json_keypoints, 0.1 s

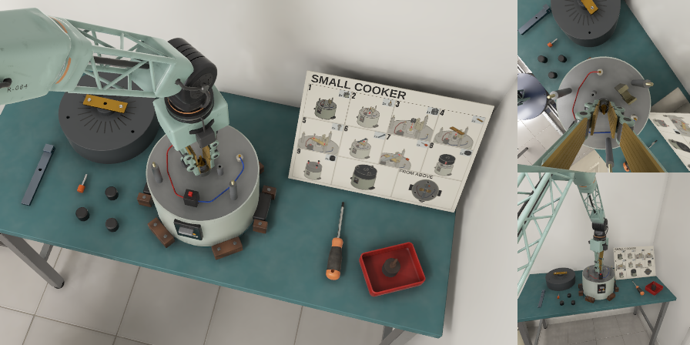R 727 -414 950, 0 0 -100, 71 -71 1, 22. Base. Camera 168 -679 2141, 43 10 -90, 24 -97 0
{"arm": {"points": [727.0, -413.7, 1069.5, 712.5, -399.2, 949.4, 742.5, -429.3, 949.7]}, "base": [0.0, 0.0, 0.000]}

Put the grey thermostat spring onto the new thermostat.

{"arm": {"points": [726.9, -413.6, 1068.7, 707.2, -394.0, 948.6, 747.3, -434.2, 948.9]}}
